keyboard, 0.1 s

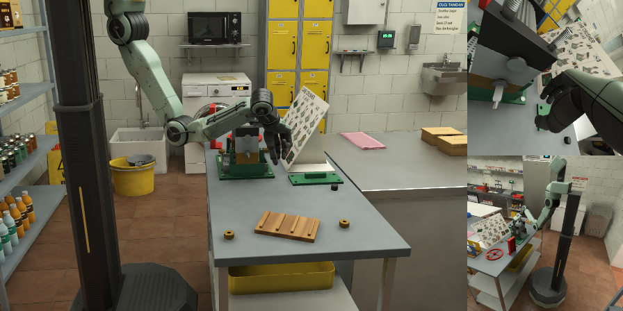R 160 516 1432, 16 99 -5, 41 -2 91, 40, tips 20 26 148, 31 86 150, 8 86 150, -14 49 79. Base. Camera 1460, 0 33 94, 100 0 0

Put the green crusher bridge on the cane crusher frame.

> r7 x1
